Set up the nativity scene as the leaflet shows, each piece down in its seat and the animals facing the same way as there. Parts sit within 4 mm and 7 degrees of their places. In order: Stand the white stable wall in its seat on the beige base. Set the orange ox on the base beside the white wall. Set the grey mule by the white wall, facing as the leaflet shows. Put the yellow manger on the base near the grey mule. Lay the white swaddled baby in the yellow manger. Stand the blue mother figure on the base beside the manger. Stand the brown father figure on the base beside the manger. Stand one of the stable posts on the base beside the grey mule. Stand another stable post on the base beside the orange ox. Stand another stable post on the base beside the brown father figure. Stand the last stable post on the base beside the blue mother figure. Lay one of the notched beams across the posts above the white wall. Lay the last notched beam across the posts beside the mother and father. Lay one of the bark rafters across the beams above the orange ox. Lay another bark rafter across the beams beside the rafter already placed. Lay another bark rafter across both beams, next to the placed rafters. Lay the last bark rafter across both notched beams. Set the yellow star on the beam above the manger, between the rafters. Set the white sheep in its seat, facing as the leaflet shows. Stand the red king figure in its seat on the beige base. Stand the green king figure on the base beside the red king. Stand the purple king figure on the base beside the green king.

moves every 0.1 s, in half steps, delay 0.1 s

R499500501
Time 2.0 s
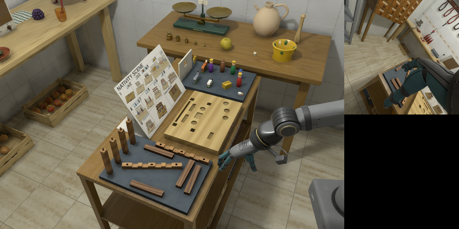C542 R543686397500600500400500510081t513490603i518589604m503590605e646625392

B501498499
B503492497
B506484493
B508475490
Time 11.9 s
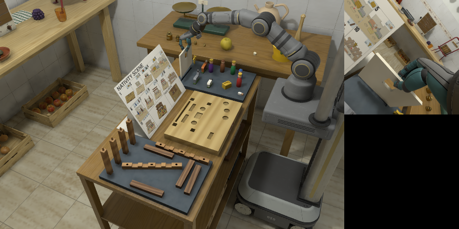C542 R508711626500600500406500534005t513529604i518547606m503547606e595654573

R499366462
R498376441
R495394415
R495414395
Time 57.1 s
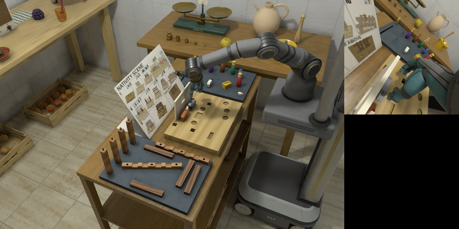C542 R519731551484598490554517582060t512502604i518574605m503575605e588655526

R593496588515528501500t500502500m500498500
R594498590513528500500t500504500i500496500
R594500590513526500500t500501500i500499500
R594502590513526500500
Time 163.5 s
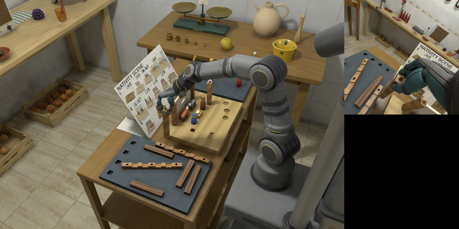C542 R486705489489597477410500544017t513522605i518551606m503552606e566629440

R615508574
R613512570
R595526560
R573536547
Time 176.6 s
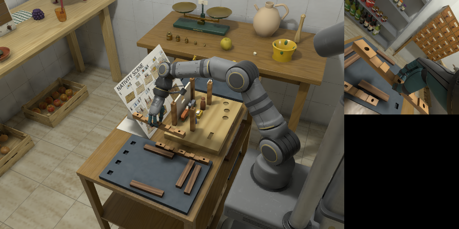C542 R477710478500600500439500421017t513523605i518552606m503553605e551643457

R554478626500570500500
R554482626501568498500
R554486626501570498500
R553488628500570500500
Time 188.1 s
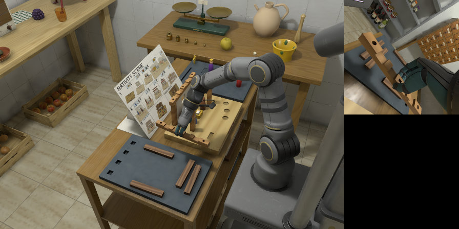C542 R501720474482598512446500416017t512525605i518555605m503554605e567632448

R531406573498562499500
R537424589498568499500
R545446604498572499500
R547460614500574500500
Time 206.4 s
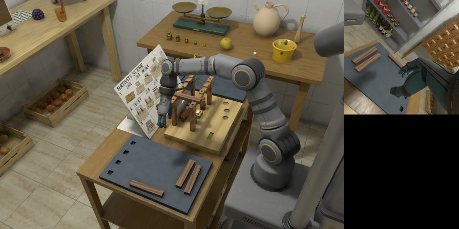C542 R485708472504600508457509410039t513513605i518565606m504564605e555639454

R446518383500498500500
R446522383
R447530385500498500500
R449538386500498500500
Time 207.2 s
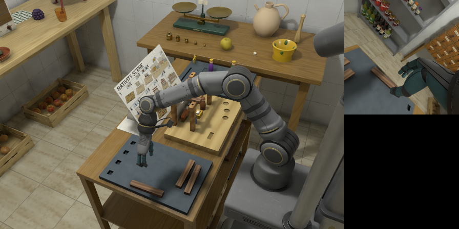C542 R467721433505599509460510409039t513513605i518565606m504564605e545640445

R484618465
R493620483
R496602494
R500572500
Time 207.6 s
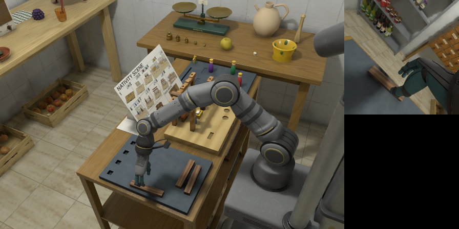C542 R464741427505599509460510409039t513513605i518565606m504564605e537648446

R501540503
R502516501
hold
hold
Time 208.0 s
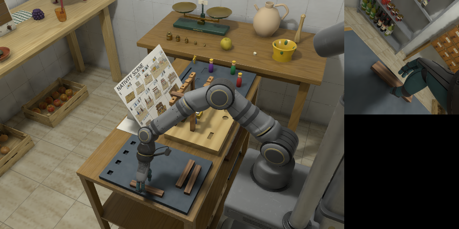C542 R464748427504599509460510409039t513513605i518565606m504564605e534653448

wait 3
R501498503
hold
hold
R501508503
R501516503
R499526502
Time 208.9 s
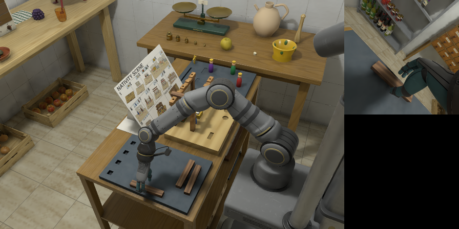C542 R464748427504599509460510409039t513513605i518565606m504564605e534653448

R499528502
R499522502
R501512503
hold
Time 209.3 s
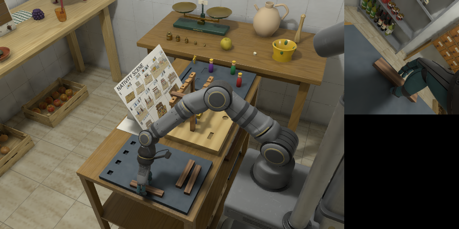C542 R464753427504599509460510409039t513513605i518565606m504564605e532655448

hold
R500500500
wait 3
Rt500504500i500496500m500498501
Rt500506500i500494500m500496501
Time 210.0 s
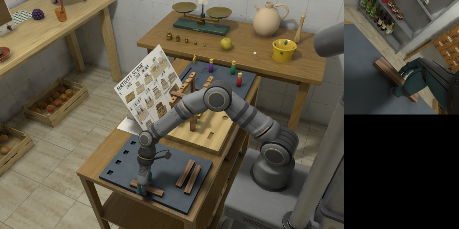C542 R464753427504599509460510409039t513513605i518564606m504564605e532656449

Rt500506499i500494499m500495500
Rt500506500i500494500m500494500
Rt500505500i500494500m500494500
Rt500504500m500495500
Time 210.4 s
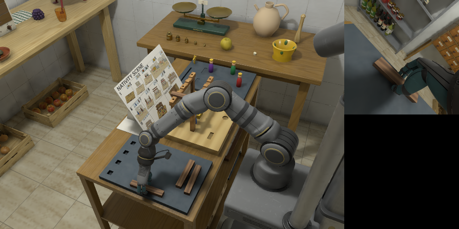C542 R464753427504599509460510409025t513520605i518557605m504559605e532656449

Rt500505500i500496500m500494500
Rt500500499i500500499m500496500
Rt500504499i500497499m500499499
hold
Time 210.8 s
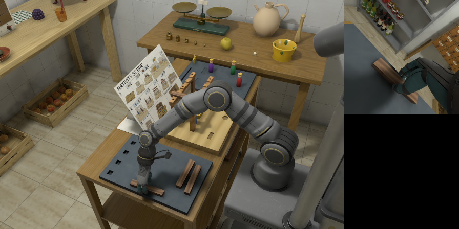C542 R464753427504599509460510409022t513520605i518555605m504555606e532656449

R501498503
R502490501
R499476502
R499442502
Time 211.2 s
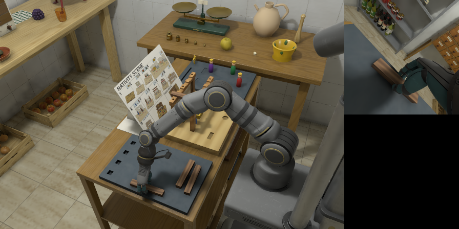C542 R464752427504599509460510409021t513521605i518555605m504556605e532656449

R498408504
R496380509500508500500
R495370515500520500500
R492370530500538500500
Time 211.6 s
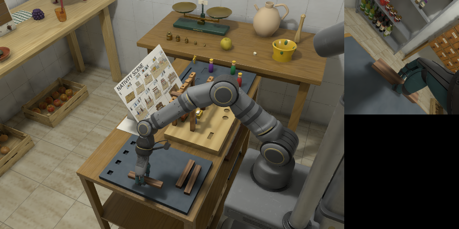C542 R464737428504599509458510410021t513521605i518555605m504556605e536649447

R494376544500554500500
R499392562500566500500
R504408575500572500500
R512428586498576499500
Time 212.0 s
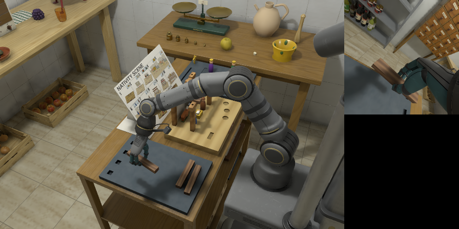C542 R463717436507599508432510427021t513521605i518555605m504556605e546639442

R514440594500578500500
R523454600500578500500
R525462603500578500500
R531470606500576500500
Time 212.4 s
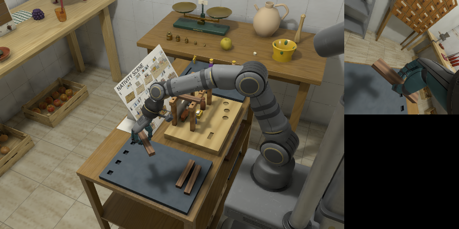C542 R466707451509599504407510465021t513521605i518555605m504556605e554633439

R534476608500576500500
R540480610500578500500
R541484611500578500500
R544486610500578500500
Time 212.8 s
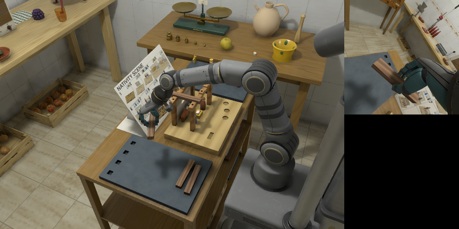C542 R472703470510599499401510510021t513521605i518555605m504556605e559630436

R547488610501578498500
R551490609501578498500
R552492608500578500500
R555496607500578500500
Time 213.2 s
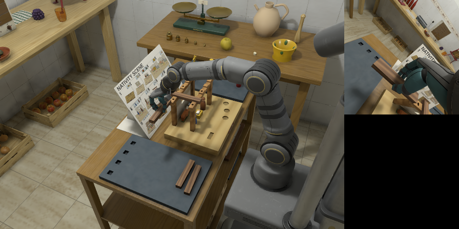C542 R480701488509599494416511553021t513521605i518555605m504556605e561629436

R556498605500578500500
R557500601501578498500
R557498597501576498500
R558500591503576499500
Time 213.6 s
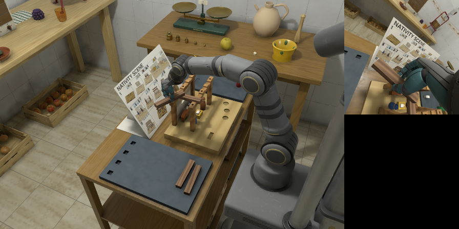C542 R489701506505599490448511585021t513521605i518555605m504556605e558630437

R559502584503578499500
R560506578501578498500
R559506571500578500500
R557508561500578500500
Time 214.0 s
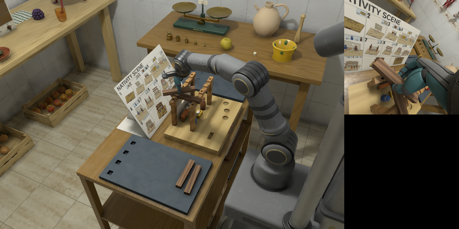C542 R499701520501599489491511599021t513521605i518555605m504556605e553633440

R555512551500576500500
R550520535501568498500e461530512
R542528523501556498500
R526528510501536498500
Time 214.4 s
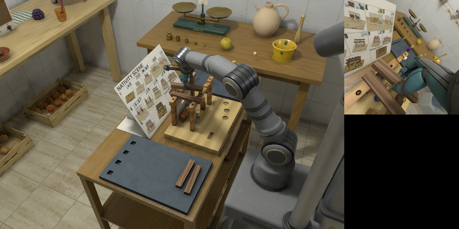C542 R508703528496599490534511593021t513521605i518555605m504556605e547638443

R512522503t501504499
R504514502
hold
hold
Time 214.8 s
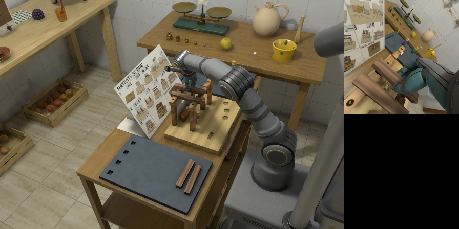C542 R511707529495599491544511589021t513521605i518555605m504556605e544640443

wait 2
R500502500504500500500
R500506500506500501500
R500508500508500502500
R500508500508500502500
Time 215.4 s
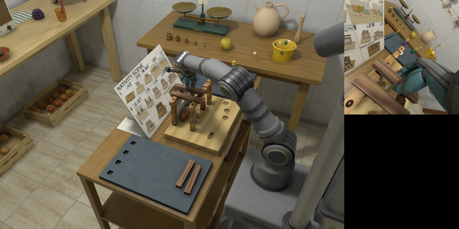C542 R511708529495600492544509589021t513521604i518555605m504556605e544640443

R500510500
R500510500
R499512502
R499512502
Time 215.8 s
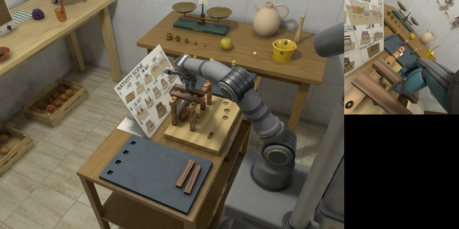C542 R511709529494600496544506589021t513521604i518555605m504556605e544640442

R500510500
hold
hold
hold
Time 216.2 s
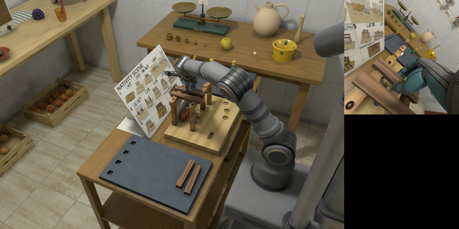C542 R511711529495600496544506589021t513521604i518555605m504556605e543640442

R501498503t500503500
Rt500501500i500499500m500499500
R502500505t500499500i500501500m500501500
R501498503t500499500i500502500m500502500
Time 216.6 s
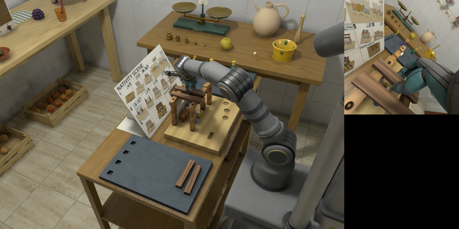C542 R511711529494600496544506589022t513521605i518555606m504556605e543640442

R501492503t500498500i500502500m500503500
R500484500t500498500i500503500m500503500
R500474500t500497500i500504500m500504500
R500470500
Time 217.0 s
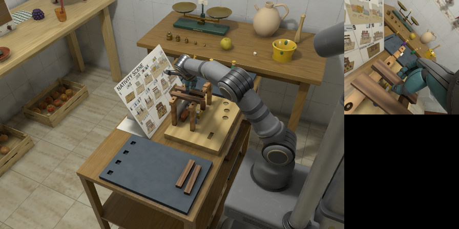C542 R511710529494600496544506589027t513519605i518558606m504559605e544640442

R500476500t500499500i500503500
hold
hold
hold
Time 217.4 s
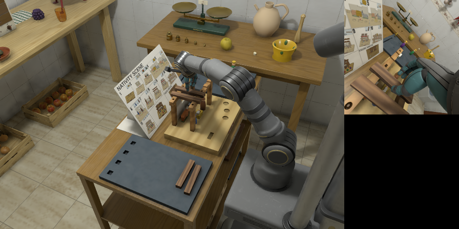C542 R511706529494600496544506589031t513517605i518561606m504561605e545639442

hold
hold
hold
R500502500
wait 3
R500492500
R500484500
R500478500
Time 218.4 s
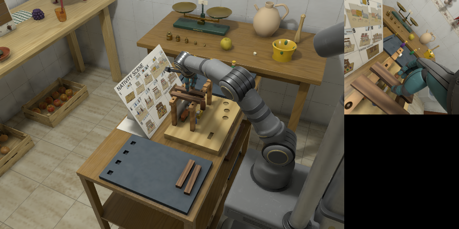C542 R511706529495600496544506589031t513517605i518561606m504561605e545639442

R499478502
hold
R501492503
hold
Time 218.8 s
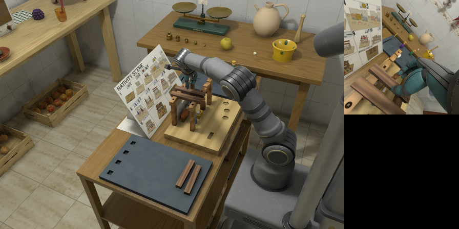C542 R511703529495600496544506589031t513517605i518561606m504561605e545639441

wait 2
R500500500
B500496500
B500488500
B500478500
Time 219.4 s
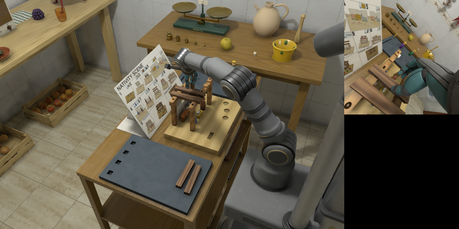C542 R511702529495600496544506589031t513517605i518561606m504561605e546639442

B500469500
B500461500
B500453500
B500446500
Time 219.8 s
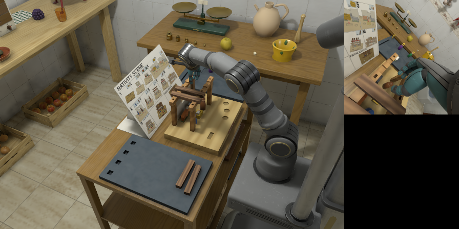C542 R516702540495600496544506589031t513517605i518561606m504561605e551639452

B500439500
B500434500
B500429500
B500426500
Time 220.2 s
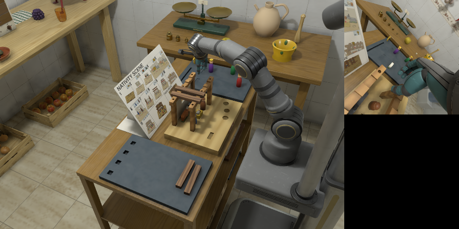C542 R527702561495600496544506589031t513517605i518561606m504561605e561639473

B500424501
B500424501
B500424500
B500425500
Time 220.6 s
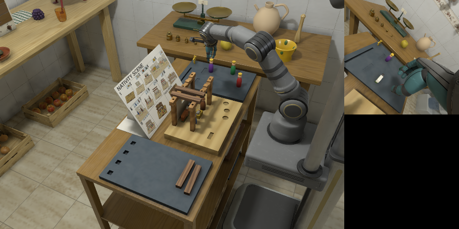C542 R540703587494600496544506589031t513517605i518561606m504561605e575639499

B500428500
B500432500
B500437500
B500443500
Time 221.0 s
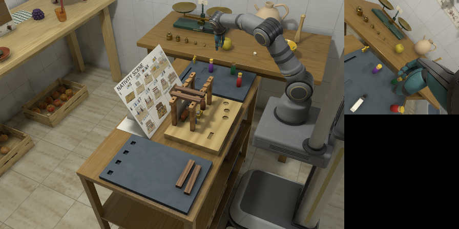C542 R553703614494600496544506589031t513517605i518561606m504561605e588639525

B500450500
B500457500
B500465500
B500474500
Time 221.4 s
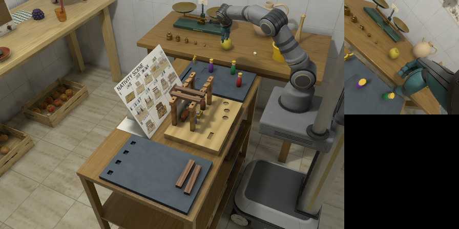C542 R563703632494600496544506589031t513517605i518561606m504561605e597639544

B500484500
hold
hold
hold
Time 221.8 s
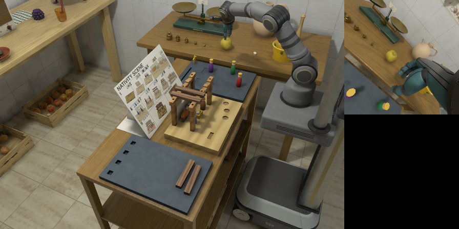C542 R566703639494600496544506589031t513517605i518561606m504561605e600639551

R498492499500496500500t500499500i500501500m500501500 B500500500
R495486497500490500500
R477474478501474503500m500501500
R457468452500460504500
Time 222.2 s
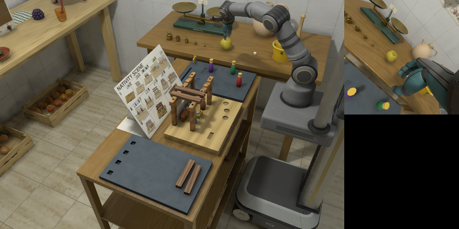C542 R565702639494600496543506590032t513517605i518562606m504562605e601638551

R441468420500454504500
R434476399500456504500
R434486383498460504500
R435490377498464504500
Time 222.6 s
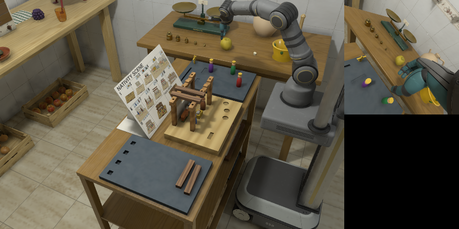C542 R557697627493600495520506598033t513517605i518562606m504562605e607633544

R439494374498468504500
R442496374499470502500
R444498373497472501500
R446498374497474501500
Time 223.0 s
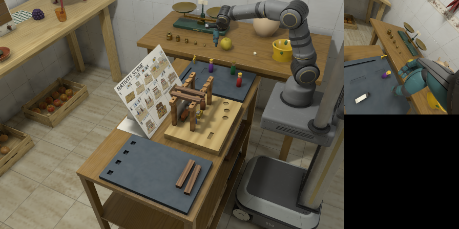C542 R546695606492599493500507600033t513517605i518562606m504562605e614629538

R449498373496474503500
R449498373498476504500
R450500371496476503500
R450502371497476501500
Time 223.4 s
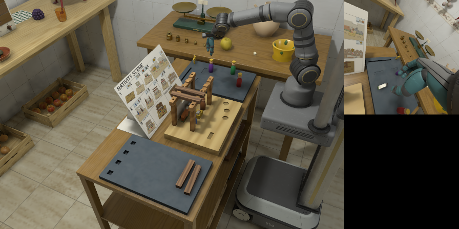C542 R537695584492599491484507598033t513517605i518562606m504562605e618627534

R452502370497476501500
R454502371499476502500
R455502369499476502500
R455504369497476501500
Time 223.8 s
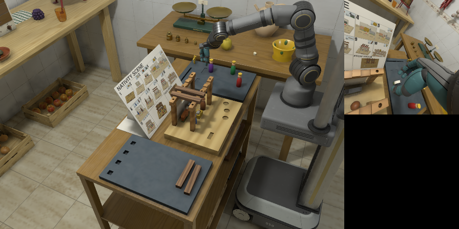C542 R529695562493599490470508595033t513517605i518562606m504562605e618627531

R455506369497478501500
R457506370496478503500
R459506369496478503500
R459506369496476503500
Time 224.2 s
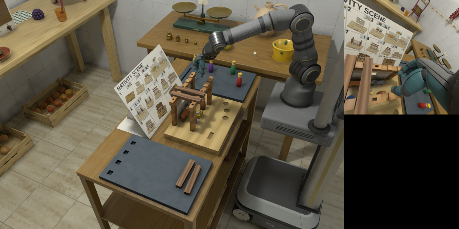C542 R521696539494599488458508590033t513517605i518562606m504562605e614629526

R460508367497476501500
R462510368499476502500
R464512369497478501500
R464514369496478503500
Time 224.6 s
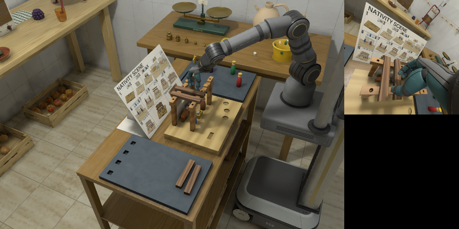C542 R514698516495599486446509583033t513517605i518562606m504562605e608632521

R464516369496476503500
R467520368496476503500
R468522369496474503500
R471526368497474501500
